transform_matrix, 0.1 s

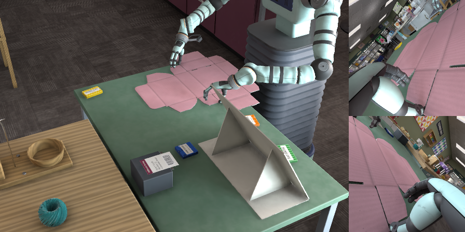R 527 -174 820, 21 15 -97, 79 55 26, 50, tips 12 8 104, 18 71 105, 3 71 105. L 527 171 820, 21 -15 -97, -79 56 -26, 48, tips 13 -10 104, 18 -70 106, 3 -70 105. Base. Camera 1421 1503 1901, -37 -71 -59, -88 47 0
right matrix: -0.570 0.794 0.213 0.527 0.822 0.550 0.146 -0.174 -0.001 0.259 -0.966 0.820; gripper: 0.050; thumb: 0.012 0.008 0.104; index: 0.018 0.071 0.105; middle: 0.003 0.071 0.105
left matrix: -0.574 -0.791 0.210 0.527 -0.819 0.556 -0.145 0.171 -0.002 -0.255 -0.967 0.820; gripper: 0.048; thumb: 0.013 -0.010 0.104; index: 0.018 -0.070 0.106; middle: 0.003 -0.070 0.105
base: 0.000 0.000 0.000

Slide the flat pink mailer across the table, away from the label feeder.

right matrix: -0.569 0.794 0.214 0.526 0.822 0.549 0.149 -0.173 0.001 0.261 -0.965 0.815; gripper: 0.057; thumb: 0.016 0.001 0.104; index: 0.018 0.072 0.105; middle: 0.003 0.070 0.105
left matrix: -0.574 -0.792 0.208 0.526 -0.819 0.555 -0.148 0.171 0.001 -0.255 -0.967 0.815; gripper: 0.056; thumb: 0.014 -0.002 0.104; index: 0.018 -0.071 0.105; middle: 0.003 -0.071 0.105
